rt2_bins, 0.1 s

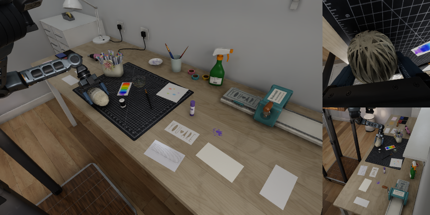R 544 102 36, 1 -57 -82, 100 2 0, 94. Camera 256 -692 624, 51 54 -67, 68 -73 -6

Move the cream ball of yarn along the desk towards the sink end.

0 128 128 128 128 128 128 11
